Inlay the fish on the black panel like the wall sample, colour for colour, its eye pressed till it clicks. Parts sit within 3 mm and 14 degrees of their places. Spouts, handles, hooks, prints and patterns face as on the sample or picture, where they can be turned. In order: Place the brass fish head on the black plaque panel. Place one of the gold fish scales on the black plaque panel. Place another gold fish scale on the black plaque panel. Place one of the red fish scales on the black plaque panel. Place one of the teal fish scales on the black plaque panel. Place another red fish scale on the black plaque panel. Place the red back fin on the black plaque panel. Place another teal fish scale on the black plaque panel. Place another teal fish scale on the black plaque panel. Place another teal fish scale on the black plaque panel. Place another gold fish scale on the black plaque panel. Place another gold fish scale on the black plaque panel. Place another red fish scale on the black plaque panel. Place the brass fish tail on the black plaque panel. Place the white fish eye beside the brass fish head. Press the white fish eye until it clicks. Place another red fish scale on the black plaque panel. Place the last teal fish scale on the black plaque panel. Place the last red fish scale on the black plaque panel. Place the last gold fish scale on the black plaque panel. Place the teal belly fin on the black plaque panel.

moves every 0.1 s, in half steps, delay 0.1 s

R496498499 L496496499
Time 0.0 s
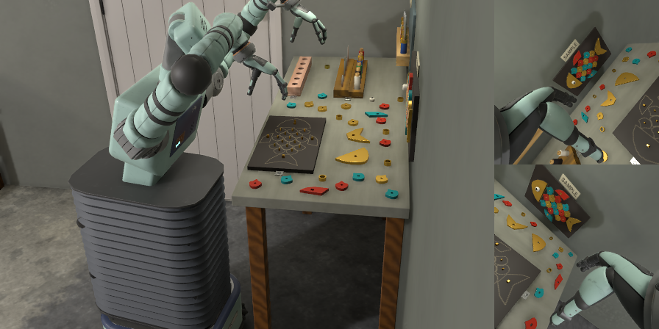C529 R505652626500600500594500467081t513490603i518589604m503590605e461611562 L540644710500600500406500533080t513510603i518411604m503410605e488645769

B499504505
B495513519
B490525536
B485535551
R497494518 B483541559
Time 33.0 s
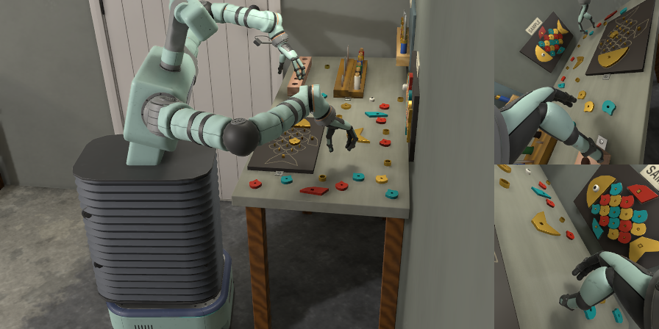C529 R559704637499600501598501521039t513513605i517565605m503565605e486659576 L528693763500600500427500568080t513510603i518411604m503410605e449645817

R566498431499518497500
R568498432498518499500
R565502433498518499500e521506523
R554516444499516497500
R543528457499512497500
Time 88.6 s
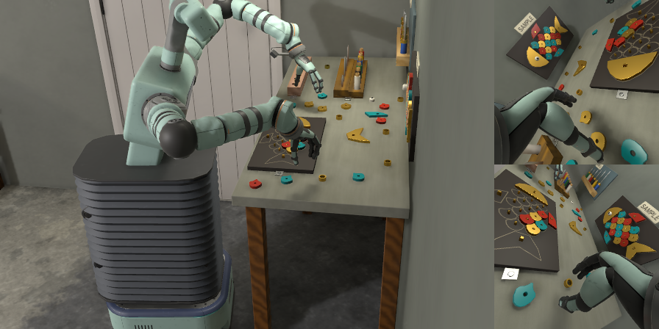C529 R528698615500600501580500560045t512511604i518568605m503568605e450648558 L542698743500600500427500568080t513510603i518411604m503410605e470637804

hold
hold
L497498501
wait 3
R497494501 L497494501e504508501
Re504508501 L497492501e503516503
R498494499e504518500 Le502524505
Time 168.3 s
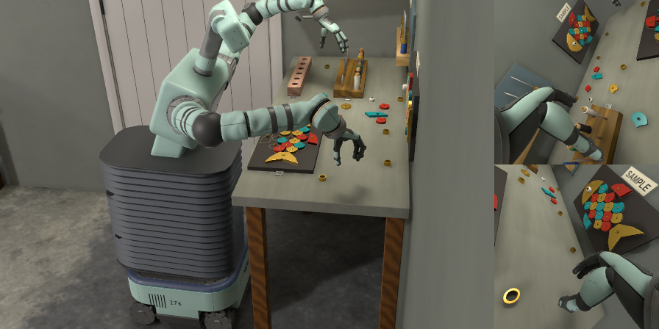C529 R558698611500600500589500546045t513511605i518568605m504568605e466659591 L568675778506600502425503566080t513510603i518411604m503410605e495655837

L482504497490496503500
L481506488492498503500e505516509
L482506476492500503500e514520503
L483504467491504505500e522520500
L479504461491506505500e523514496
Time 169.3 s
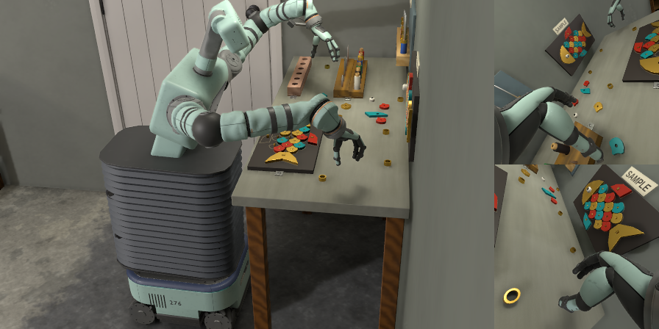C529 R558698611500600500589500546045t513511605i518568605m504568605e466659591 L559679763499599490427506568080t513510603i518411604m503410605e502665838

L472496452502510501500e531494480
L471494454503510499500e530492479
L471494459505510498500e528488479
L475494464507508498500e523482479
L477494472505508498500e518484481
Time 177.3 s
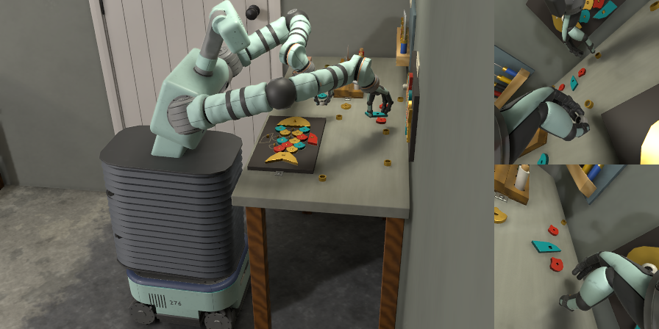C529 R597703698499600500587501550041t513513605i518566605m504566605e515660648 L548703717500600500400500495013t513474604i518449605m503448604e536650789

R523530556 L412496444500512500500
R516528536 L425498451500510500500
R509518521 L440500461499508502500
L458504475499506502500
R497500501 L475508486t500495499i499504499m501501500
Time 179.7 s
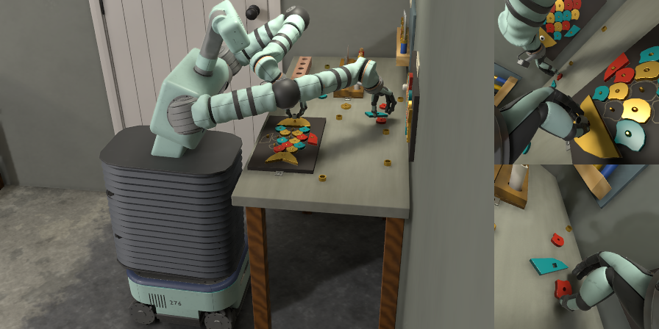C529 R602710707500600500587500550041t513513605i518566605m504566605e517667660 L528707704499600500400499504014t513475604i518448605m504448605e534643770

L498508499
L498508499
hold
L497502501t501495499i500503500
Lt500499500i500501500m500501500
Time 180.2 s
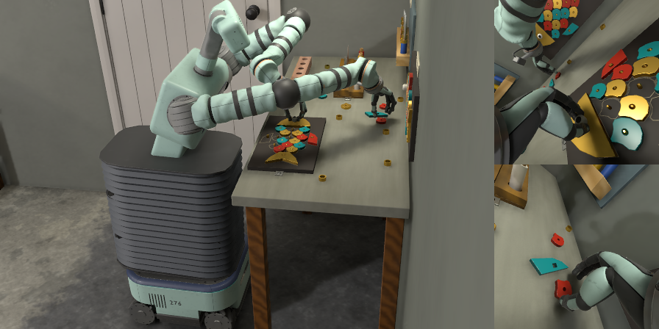C529 R602710707500600500587500550041t513513605i518566605m504566605e517667660 L528709704500600500400500504014t513474604i518448605m504447605e535644769

Lt500501500i500500499m500499500
Lt500502500i500499500
Lt500502500i500498500m500498500
Lt500503500i500498500m500498500
Li500498500
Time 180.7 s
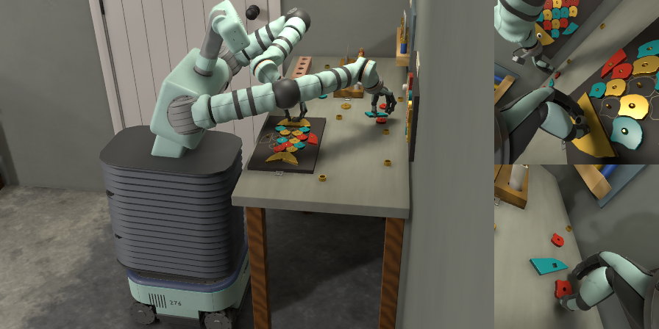C529 R602709707500600500587500550041t513513605i518566605m504566605e517667660 L528709704499600500400499504018t512476604i518446605m504445605e535644769

hold
hold
L496492499i500499500m500499500
L498486499i500499500
L499478502i500499500
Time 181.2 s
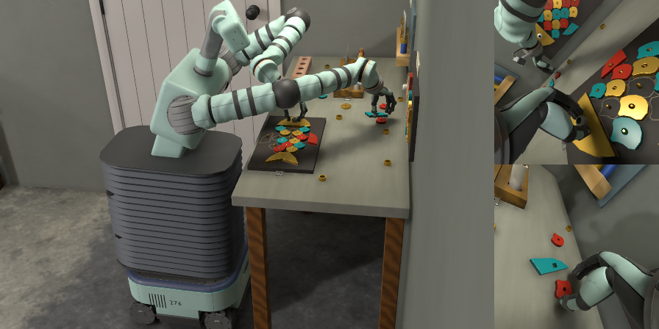C529 R602710707500600500587500550041t513513605i518566605m504566605e517667660 L528709704499600500400499504022t512478604i518444605m504444605e535644769

L499472504t500496500i500503500m500503500
L499478502t500494500i500505500m500505500
Li500505500
Lt500495500i500505500m500505500
Lt500495500i500505500m500505500
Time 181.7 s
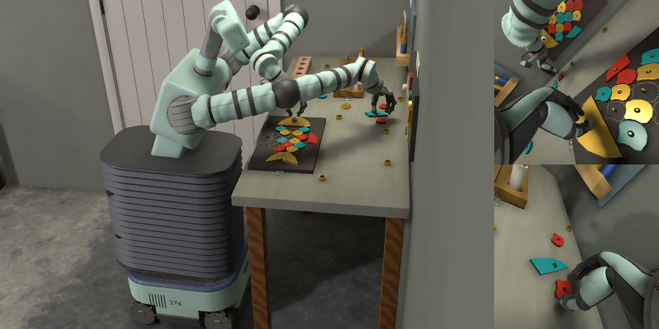C529 R602710707500600500587500550041t513513605i518566605m504566605e517667660 L528705704499600500400499504012t512473605i518449605m504448605e534642771

Lt500495500i500505500m500505500
L496498500t500495500i500506500m500505500
Lt500495500i500506500m500505500
Lt500495500m500505500
Lt501496499i499504499m500502499
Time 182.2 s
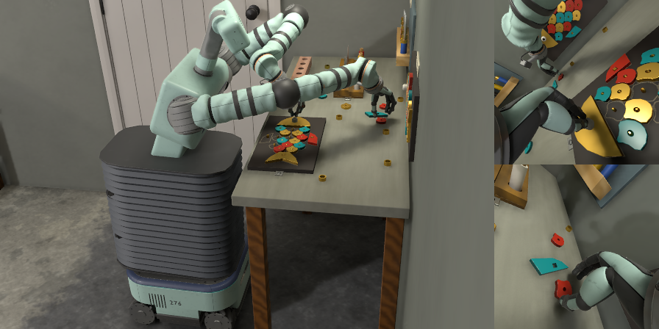C529 R602709707500600500587500550041t513513605i518566605m504566605e517667660 L528705705499600500400499504000t512466605i518456606m504456606e534642771

Lt501492497i499507497m500503498
Lt501493498i499505498m500502499
Lt501495499i500504499
hold
hold
Lt501496499i499504499
Li499503499
Lt501497499m500501500
Li500502499
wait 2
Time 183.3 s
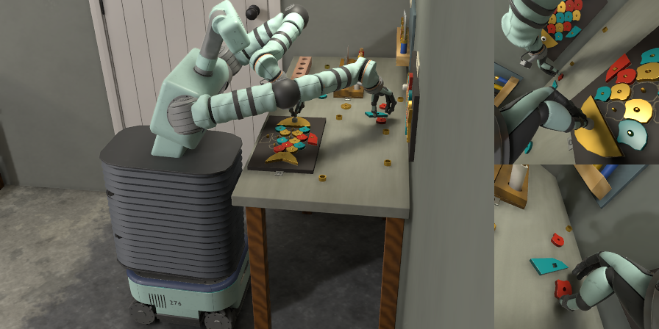C529 R602710707500600500587500550041t513513605i518566605m504566605e517667660 L528705705499600500400499504000t512465605i518458606m504458605e534642771

Lt501497499
hold
Li500499500
Li500499500
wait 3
Lt500496498
hold
hold
Lt501495498i500500499m500501499
L498500499499500497500
L498504499
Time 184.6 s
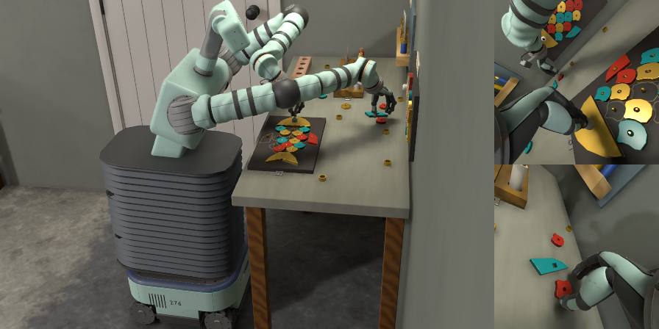C529 R602710707500600500587500550041t513513605i518566605m504566605e517667660 L528705704500600500400500504000t511466604i518459605m504458605e534642771

L497506501m500501500
L497506501i501500500
L498504499
L498504499e511520500
L496506499e511518500
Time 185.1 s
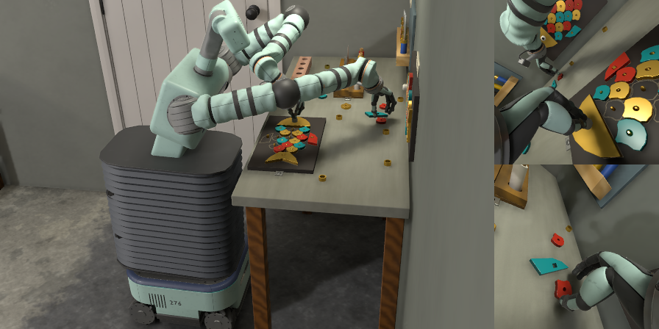C529 R602709707500600500587500550041t513513605i518566605m504566605e517667660 L528707705501600500400501504000t512466604i519460605m504459605e534642770

L496508499
R496496499 L496512499t501492498i499503499m500501500
L496514499
L498516499i499504498
L498520499
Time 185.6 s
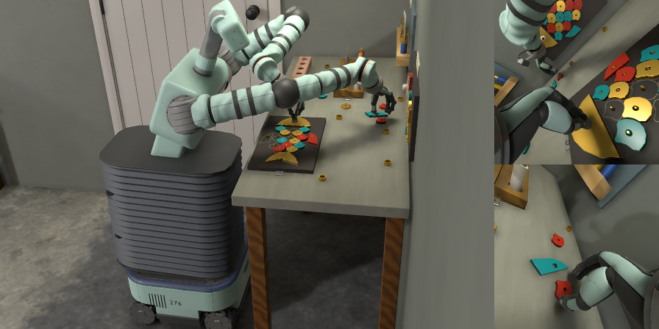C529 R602709707500600500587500550041t513513605i518566605m504566605e517667660 L528707705501600499400501504000t511465604i519458605m504459604e535644770

L498522499t502492498
L496526500
R499500497 L501500498500500500500t502491498i499506498
L500500500
L498500499500500500500
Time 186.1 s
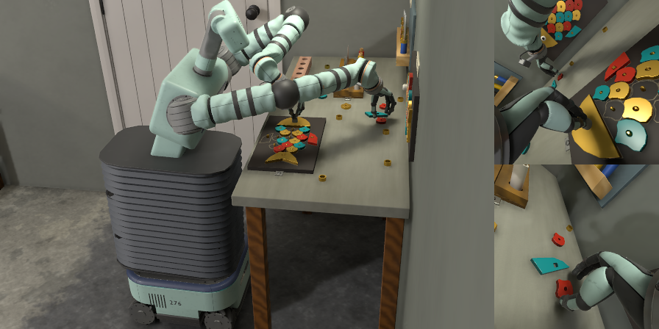C529 R602710707499600500587500550041t513513605i518566605m504566605e517668661 L528707704501600499400501504000t511465605i519459605m504459605e535644770

hold
hold
hold
L496490500
L496480500
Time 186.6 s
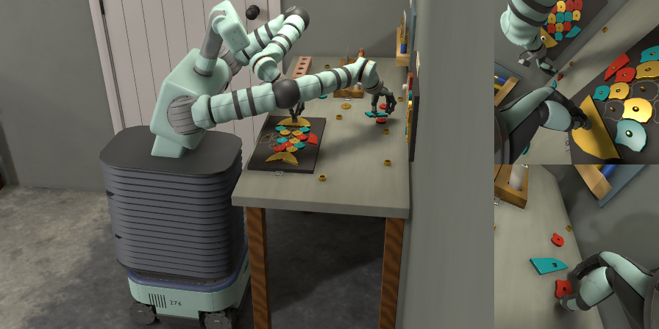C529 R602710707500600500587500550041t513513605i518566605m504566605e517667660 L528707704501600499400501504000t511464605i519459605m504458605e535643770

L496474500t501498499i499500500m500501500
L497472501
L498482499t501497499i499501500
Lt502493498i499504498m500502499
Lt502491497i499505498
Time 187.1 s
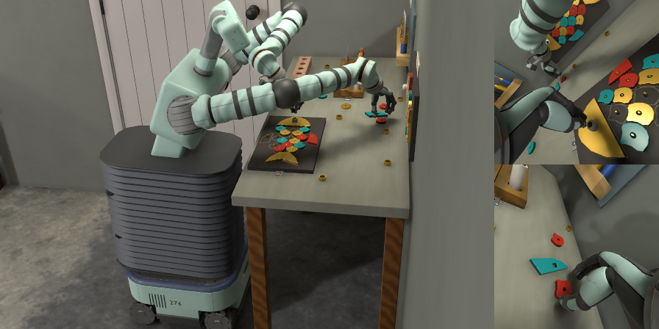C529 R602710707500600500587500550041t513513605i518566605m504566605e517667660 L528702704501600499400501504000t512465605i518458606m504458605e533640772

Lt502489496i499507497m500503498
Lt501494498i500504499m500502499
Lt502496499i500503499m500501499
Lt501497499i500502499m500501500
Lt501498499
Li500501500
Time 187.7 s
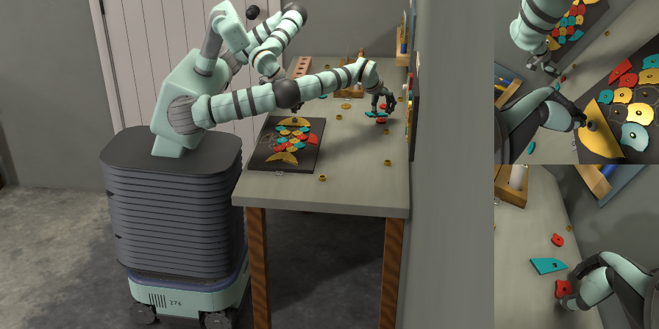C529 R602710707500600500587500550041t513513605i518566605m504566605e517667660 L528702704501600499400501504000t511464605i518459605m503458605e533640772

Lt501497499i500499500
hold
hold
hold
hold
hold
hold
hold
hold
Li501499500
hold
hold
Lt501498499
Li500498500
hold
Lt501497499i500499500
Lt501496499
hold
hold
hold
hold
hold
hold
Lt500497499
hold
hold
hold
Lt501497499
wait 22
Lt501496499
hold
hold
hold
Lt500497499
hold
hold
hold
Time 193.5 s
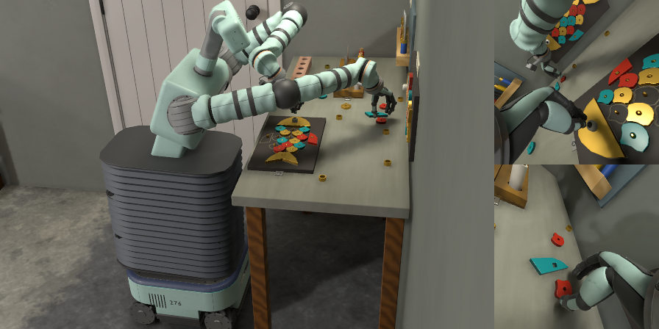C529 R602710707500600500587500550041t513513605i518566605m504566605e517667660 L528702704501600499400501504000t511465604i519458605m503459605e533640772

Lt501497499
hold
hold
hold
hold
hold
hold
hold
Lt501496499
hold
hold
Lt501497499
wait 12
Lt501496499
hold
hold
Lt501497499
hold
hold
hold
hold
R494504500 L502498507500504500500t501498499i500499500m500499499
R492514499 L506498517500508500500t500508501i501490502m500490501
R492518499 L513498533500512500500t500519500i501480501m500482501
R494518498t500503500i500497500m500497500 L520498547500518500500t501522500i500476500m501481500
R496514500t500505500i500495500m500495500 L529498563502526501500i499480499m500484499e513562608
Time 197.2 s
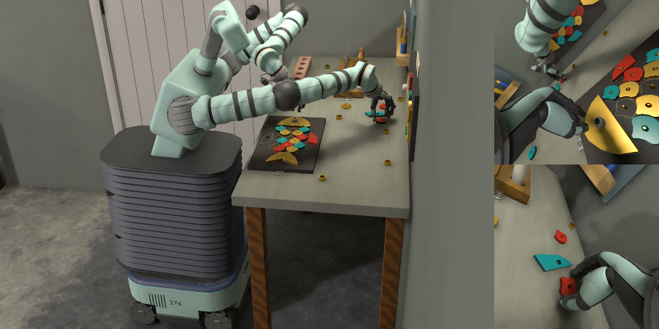C529 R601713707500600500587500550041t513513605i518566605m504566605e517668659 L530702710501600499401501512017t512476605i519447607m503446606e534643778

R496510500t500505500m500495500 L536498579502532501500i499490498m500491499
R496504500t500505500i500495500m500495500 L537500586500534500500
Rt500502500i500499500m499500500 L538500584500534500500t500501500i500500499
R496502499t501506499i500498500m500499500 L539500582502536501500i500501500
Rt502510498i500496499m500498499 L541500583502536501500
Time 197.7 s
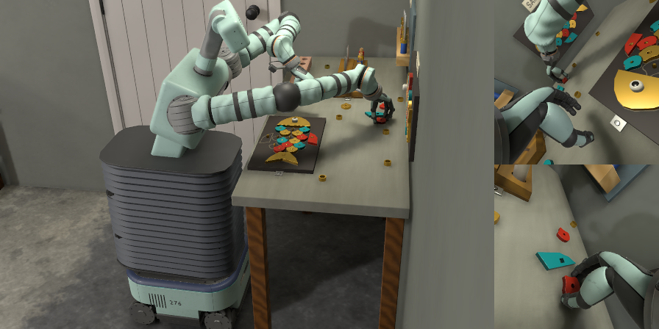C529 R601715707500600500587500550032t512516605i518560605m503561605e518669659 L542703734499600499411500545042t512488604i518433605m503434605e525662819

L540500584502534501500
Rt501510498i499494499m500496499 L538500584503534499500
L539500582503536499500
R496500499 L539504580500536500500
R497494497 L533516569500530500500
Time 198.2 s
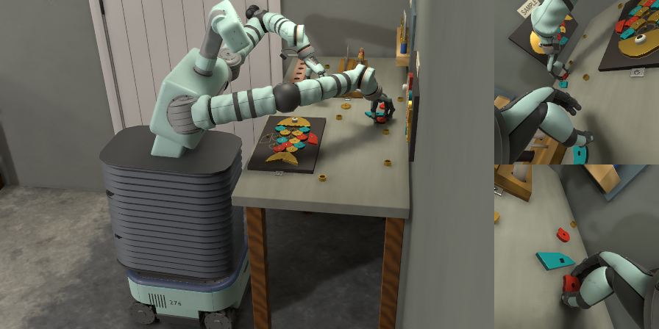C529 R601715707500600500587500550029t513519604i518560605m503561605e518669659 L552704755499600500428499569041t512488604i518434605m503434605e505662837

R495486496 L524528553501522498500
R494474498 L515524534503516499500
R493466497 L507514520503510499500
R484462496500502500500 L501504509
R472460495500504500500
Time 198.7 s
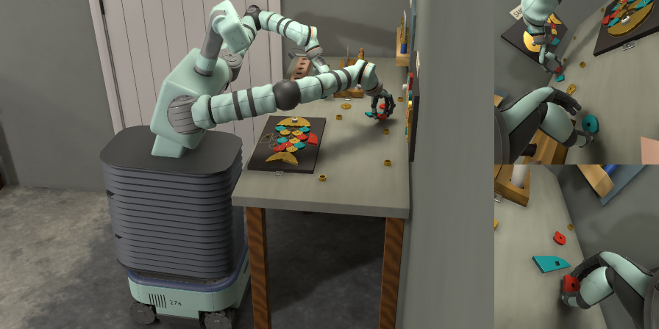C529 R601711707500600500587500549029t513519604i518559605m503561605e517667658 L558710766499600500440500580041t512488604i518434605m503434605e496661840

R450458491500508500500
R430462486500512500500t499508499e471432441
R413476481500516500500
R400488480500520500500
R398496479499522502500 L498498499
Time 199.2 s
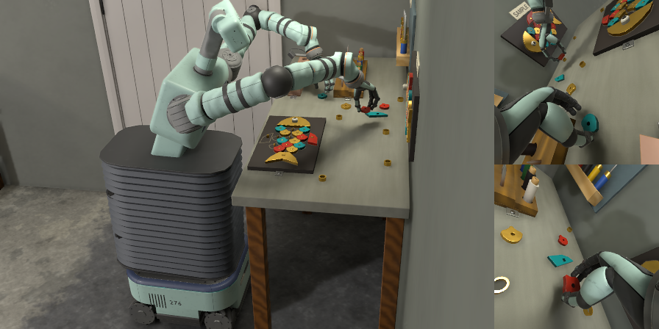C529 R584703704501600500592499539029t512518605i517559605m503561605e511651645 L558710766499600500440499580041t512488604i518434605m503434605e496660840

R398498479499522502500
R398498479499522502500
R397496479499524502500
R397496479499524502500
R398498479499522502500e463472479
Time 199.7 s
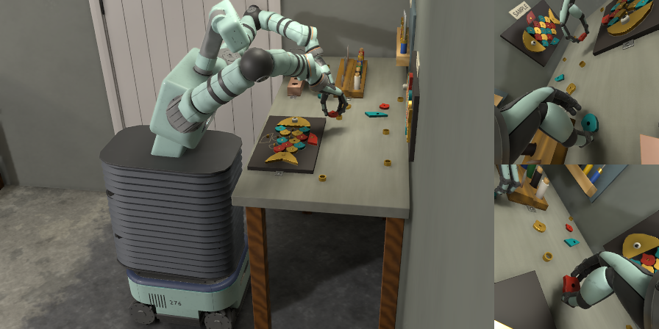C529 R557703699501600500598499519029t512518605i517559605m503561605e497634635 L558710766499600500440499580041t512488604i518434605m503434605e496661840

R398498479500522504500e476494469
R400498480499522504500e485504468
R410504482499518502500e489502479
R422514484499514502500e497508486
R443516491499510502500e502506494
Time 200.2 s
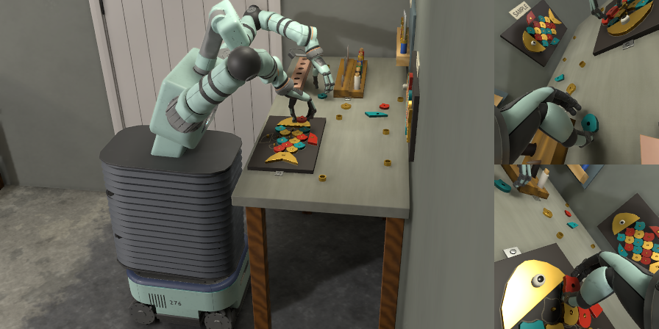C529 R531704694500600500600500500029t512518605i517559605m503561605e489630628 L558710766499600500440499580041t512488604i518434605m503434605e496661840

R466514493499506502500
R484506496
R494500500500502500500
hold
hold
